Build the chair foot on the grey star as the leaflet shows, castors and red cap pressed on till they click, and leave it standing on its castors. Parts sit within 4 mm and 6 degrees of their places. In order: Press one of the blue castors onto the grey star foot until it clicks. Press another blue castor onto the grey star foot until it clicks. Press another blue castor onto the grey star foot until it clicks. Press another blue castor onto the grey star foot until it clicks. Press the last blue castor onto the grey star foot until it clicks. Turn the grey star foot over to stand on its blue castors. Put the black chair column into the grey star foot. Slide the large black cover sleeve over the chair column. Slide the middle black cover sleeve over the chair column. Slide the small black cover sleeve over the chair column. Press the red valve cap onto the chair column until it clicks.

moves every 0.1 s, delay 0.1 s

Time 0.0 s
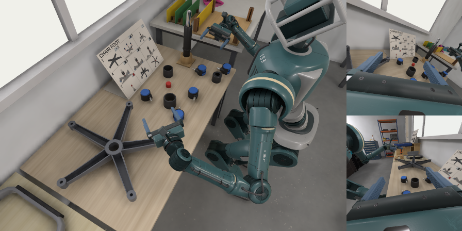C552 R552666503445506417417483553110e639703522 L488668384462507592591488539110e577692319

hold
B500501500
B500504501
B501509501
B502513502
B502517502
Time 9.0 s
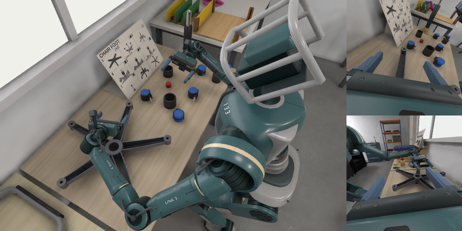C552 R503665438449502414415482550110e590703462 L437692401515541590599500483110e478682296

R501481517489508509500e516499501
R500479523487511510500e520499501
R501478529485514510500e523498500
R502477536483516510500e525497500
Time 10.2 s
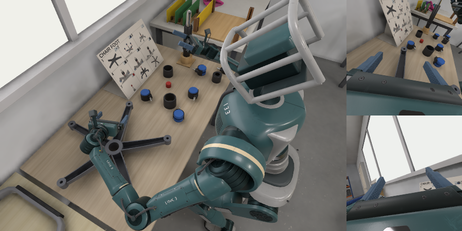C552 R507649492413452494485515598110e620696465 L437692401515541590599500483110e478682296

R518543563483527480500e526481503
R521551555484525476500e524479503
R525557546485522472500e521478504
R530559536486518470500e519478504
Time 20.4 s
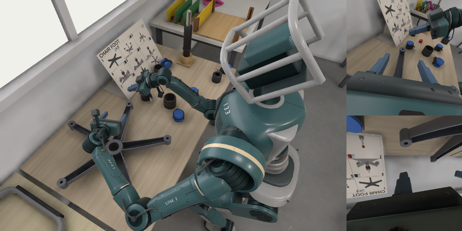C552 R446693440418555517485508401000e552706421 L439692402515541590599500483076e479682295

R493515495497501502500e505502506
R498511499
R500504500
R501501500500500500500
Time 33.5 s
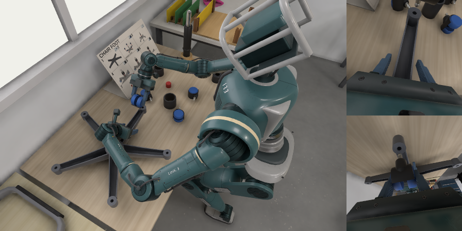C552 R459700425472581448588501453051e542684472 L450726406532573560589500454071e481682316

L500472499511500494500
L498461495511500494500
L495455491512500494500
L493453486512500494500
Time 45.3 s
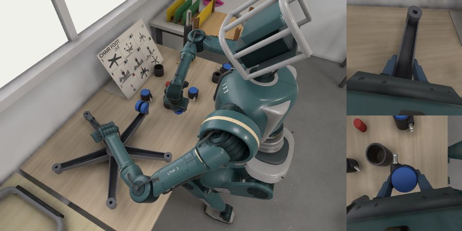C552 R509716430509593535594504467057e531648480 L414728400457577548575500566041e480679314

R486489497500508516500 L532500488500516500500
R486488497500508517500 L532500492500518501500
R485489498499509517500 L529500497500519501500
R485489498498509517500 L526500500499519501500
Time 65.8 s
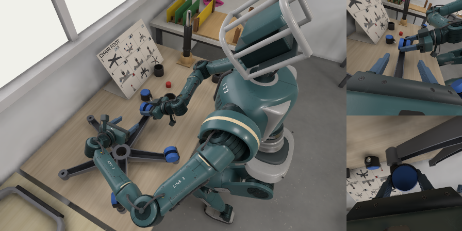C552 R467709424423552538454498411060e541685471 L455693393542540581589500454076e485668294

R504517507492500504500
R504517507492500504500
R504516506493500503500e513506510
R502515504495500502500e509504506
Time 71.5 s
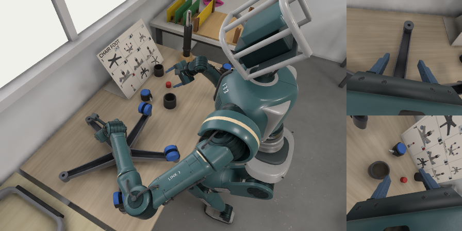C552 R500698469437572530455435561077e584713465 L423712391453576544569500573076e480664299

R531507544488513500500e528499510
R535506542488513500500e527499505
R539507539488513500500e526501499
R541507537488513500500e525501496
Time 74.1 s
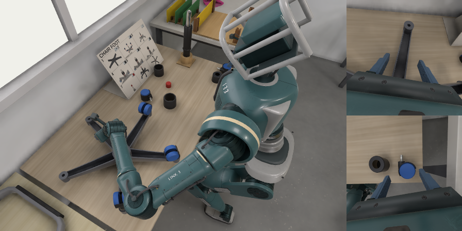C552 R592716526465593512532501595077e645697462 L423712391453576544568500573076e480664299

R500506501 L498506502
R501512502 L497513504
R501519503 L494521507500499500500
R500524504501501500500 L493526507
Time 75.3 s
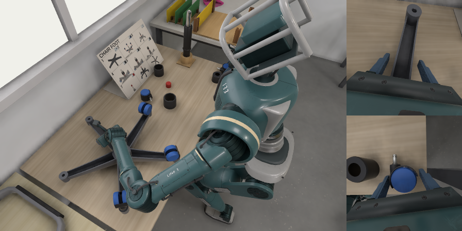C552 R589735529465593512534500594077e641701458 L419728395453576544568500573076e480672306

hold
hold
R500500500500500500460 L500500500500500500460
R500500500500500500460 L500500500500500500460
R500500500500500500460 L500500500500500500460
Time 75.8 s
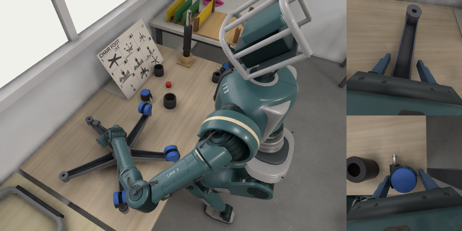C552 R590735529465593512534500594070e641701457 L419728395453576544568500573066e480672306

R500500500500500500460 L500500500500500500460
R500500500500500500460 L500500500500500500460
R500500500500500500490 L501500501500500500460
R500500500500500500490 L501500500500500500490
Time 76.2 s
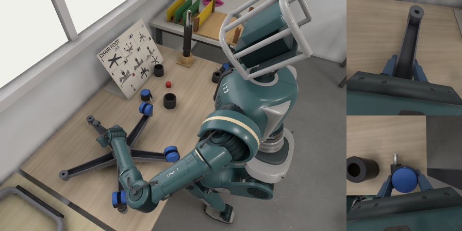C552 R590735529465593512534500594057e641701457 L419728395453576544568500573041e480672306

R500500500500500500490 L501500500500500500490
R500496500 L500500500500500500490
R500491500 Le498496500
R500481500
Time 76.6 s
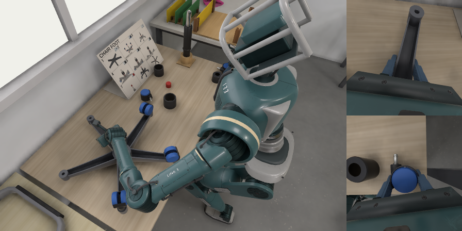C552 R590734529465593512534500594057e641701458 L419728395453576544568500573041e480672306

R500470500
R500465500e505491513
R500466500e505490513
R500476499
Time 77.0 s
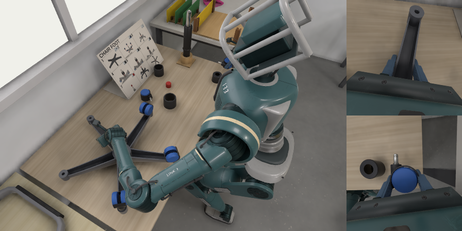C552 R590722529465593512534500594057e643699461 L419728395453576544568500573041e479671306

R500489499
R500498500
hold
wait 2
R500499500505488498500 L502500502500502500500
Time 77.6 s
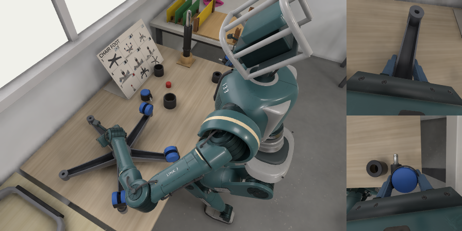C552 R590718529465593512534500594057e643697464 L419728395453576544568500573041e479671306

R500500500510475497500 L504500504500505500500
R500500499514463495500 L509500508500510500500
R500500499516457494500 L512500510500513500500
R500500499517453494500 L515500511500516500500
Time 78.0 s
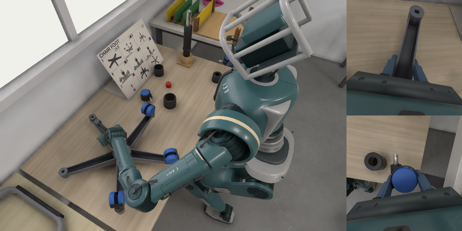C552 R590718529465593513503488599057e646695464 L421728397456577547573500568041e479670306

R500500500517453494500 L516500511500518501500
R500500500516457494500e513485504 L517500511500519501500
R499500499514464495500 L518500509500519501500
R494499495510473497500 L519500508499518501500
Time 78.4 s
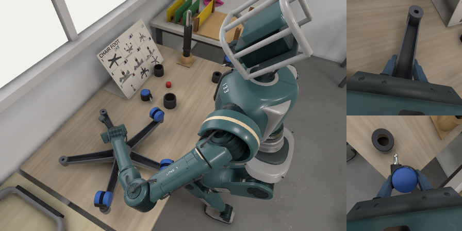C552 R590718529465593513441468574057e652688465 L428728402469576557588499548041e478669306

R488496490509480499500 L519500506499518501500
R478493482509483501500 L519500505500519501500
R470490475510485503500 L519500504500519501500
R461489472510485504500 L520500503500519501500
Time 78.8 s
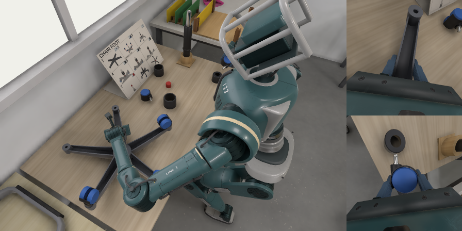C552 R585716525463592514420461546057e653687465 L437728405485577563597499524041e478668306

R455488474511486504500 L521500502500517502500
R451489479511486503500 L521500500500517502500
R449489483511486503500 L520501498500518502500
R447490485512486503500 L520501496500519501500
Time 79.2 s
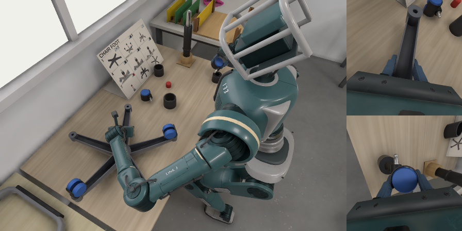C552 R567712514456587520415452521057e651689467 L445728406503576565600499497041e478669306

R447490485512486503500e479494536 L520501495500519502500
R448491485512486502500e475491539 L519500494500518502500
R448491484513487501500 L518501493500517502500
R449492482513487501500 L515501493500515502500
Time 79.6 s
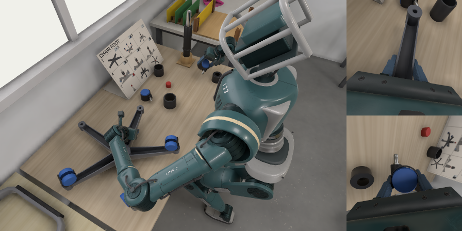C552 R544708508448582525415448495057e642687482 L454728404520576561595499470041e478670306

R451492479513487501500 L511501494500512502500
R454493475513488501500 L506501497500506502500
R456493472513488501500 L502501498501503501535
R458493467514488501500 L499500499502501501500
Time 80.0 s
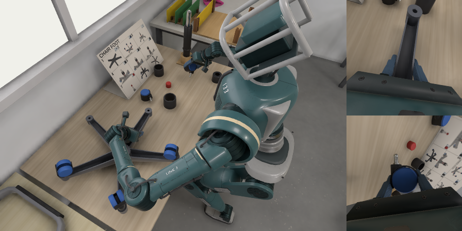C552 R523705499442576530419450469057e625686495 L460728402530577557589499455041e478670307

R461492464514488500500 L499500500504500500500
R466492459514488500500 L501497501506500497500
R471492456515489500500 L501493501508500495500
R475492452515489501500 L500482501511500495500
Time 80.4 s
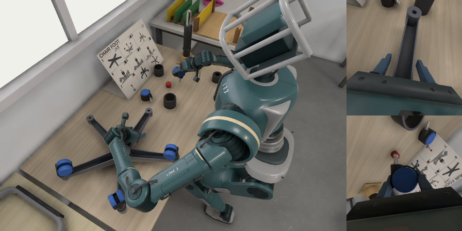C552 R507702483437570534426459447057e603695494 L460728402532573560589500454071e479671306

R479492450515490501500 L500473500512500495500
R482493450515490501500 L498462496512500494500
R483493451516491501500e457507479 L496455491511500494500
R479492453516491501500e455503478 L493453485511500494500
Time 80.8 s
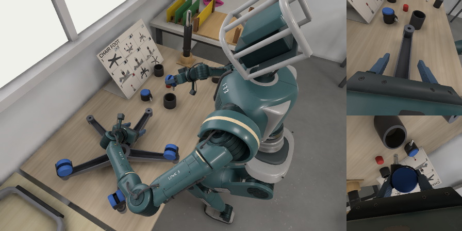C552 R497698462431560539436473428057e585702485 L459717402537560571589500454076e481671302

R474492455516492500500e454500476 L492455483511500494500
R468494458517492500500e454496474 L492462484510501494500
R463495460517492500500e456492474 L493469487508501496500
R460496463516493499500e459490474 L496483492505500498500
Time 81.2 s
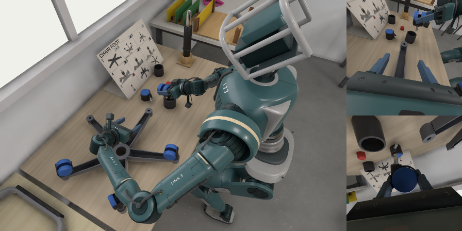C552 R487695443425550544445491417057e566702475 L456699396541545579589500454076e483667296

R461497466516493499500e463488475 L499494497502500499500
R467503471514494499500e472490479
R475509479510496499500e482493484
R485513488506497499500
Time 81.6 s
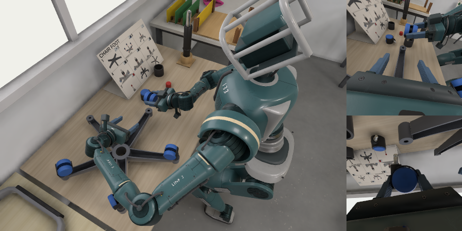C552 R471694429422540548453512413057e550698465 L455695394542541581589500454076e484666295

R493514495504498499500 L500500500
R499510499
hold
R500501501
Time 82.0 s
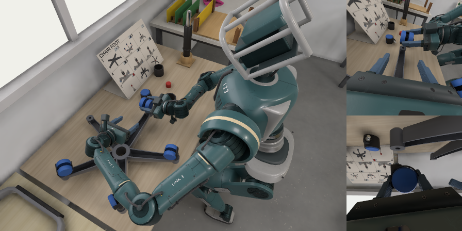C552 R467699425421537548456519412057e548697462 L455694394542541581589500454076e484666295

hold
hold
hold
R499501499
R497503499500500501500
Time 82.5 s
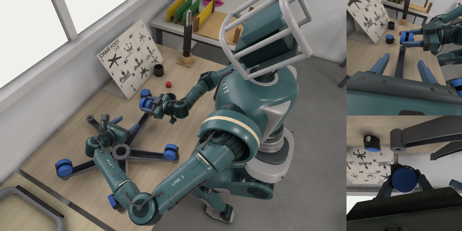C552 R467700425421537548456519412057e549697462 L455694394542541581589500454076e484666295

R497506498
R497508499501500501500
R498509499
R499510500
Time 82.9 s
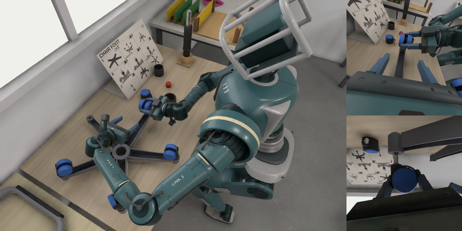C552 R466702425420536548455519412057e549698461 L455694394542541581589500454076e484666295

R501512500499500500500
R502514502498500500500
R502514504497500502500
R503515506495500503500
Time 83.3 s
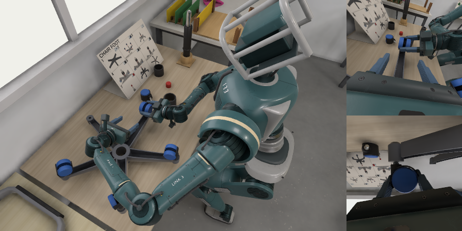C552 R466707425420537547456517412057e551699461 L455694394542541581589500454076e484666295

R504517507493500503500
R504517507492500504500e513505510
R504517507492500504500
R503516506493500503500
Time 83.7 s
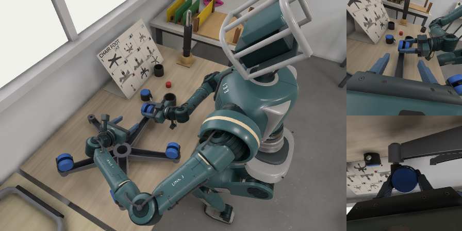C552 R468714428418536544455506411057e556702465 L455694394542541581589500454076e484666295

R502514503495500502500
R500512501497500500500
R500508499
R500507499499500499500
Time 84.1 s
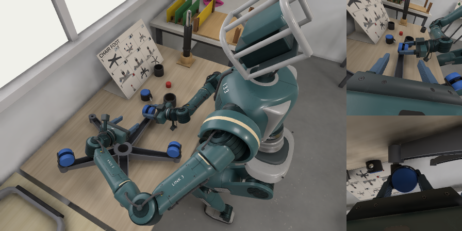C552 R468718429417536542455499411057e560703466 L455694394542541581589500454076e484666295

hold
R499505500
R499501499500500497500
R499495498502500496500
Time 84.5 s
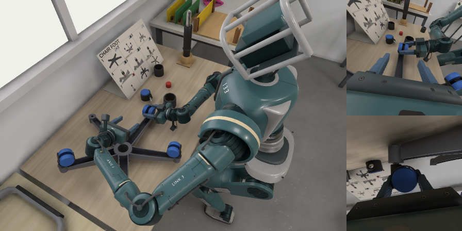C552 R468718429416535542455499411057e560704466 L455694394542541581589500454076e484666295

R498487496506500496500
R496481494508500495500
R495480492509500495500e481490492
R495481492509500496500
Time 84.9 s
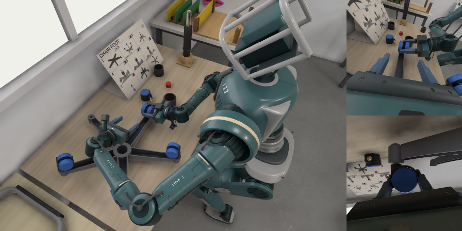C552 R467713427419537545455510411057e556702464 L455694394542541581589500454076e484666295

R496483492508500497500
R496486494506500498500
R497491497503500499500
hold
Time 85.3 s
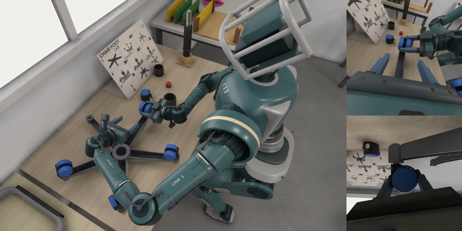C552 R466706424421537549456521413057e550699460 L455694394542541581589500454076e484666295

hold
hold
R500500500 L498500500499498500500
R501502501499500502500 L495501500497496500500
R501503501498500502500 L492502501494492500500
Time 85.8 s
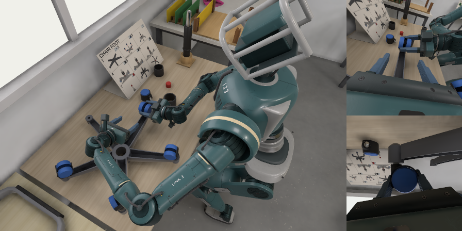C552 R466706424421536549456522413057e549698460 L455694394541541581590499456076e484666294

R501504501498500501520 L489503501491488499500
R501503501 L486504500490486499500
R501502501499500501500 L485506500489485499500
R501500500 L484507500489484499500
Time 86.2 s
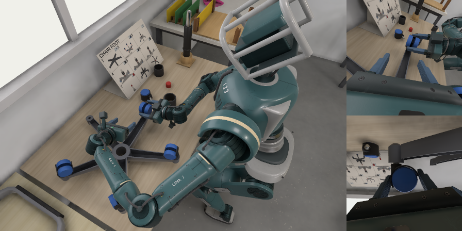C552 R466707424420537548456519412074e550699461 L450696394527552581596494472076e484663293

R502497499 L484506501490483499500
R506490496 L484507500491483499500
R511482493 L484508500492483499500
R515473491500499500500e493495499 L484508499492482499500
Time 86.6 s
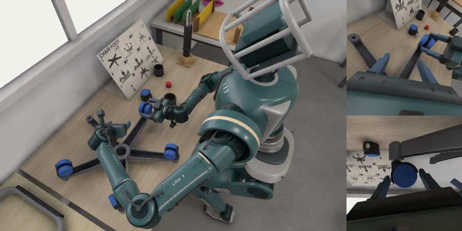C552 R468705423420536548456519412077e551699461 L443699394509563577599490497076e483660292

R517468491501498498500 L484508499492482500500e497490500
R513468494503496496500 L484509499493482500500
R508472498505493493500 L484509499494482500500
R502477503507490491500 L485510500494481500500
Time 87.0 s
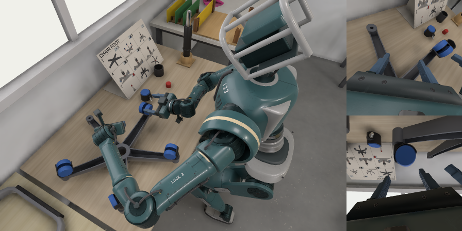C552 R474692420419538545461523411077e547697461 L436703393490571570597491523076e482657292

R498480507509488489500 L485510500495481500500
R496483509509487488500 L484510499496481501500
R496483509509486488500 L484511498496481501500
R496485508509486489500 L485512499496481501500
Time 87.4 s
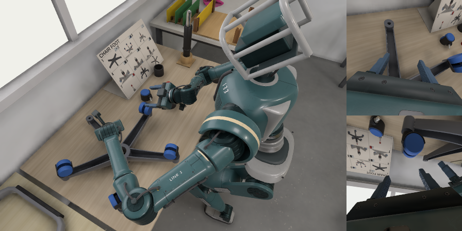C552 R473684423419546536482538409077e544691466 L430707393471575559587494549076e481656294

R496487509510486489500 L485512498496481502500
R497490509510486489500 L487511498498484502500
R497491509509486490500 L489508498499487502500
R497492509509486490500e499482518 L494505499499493501500
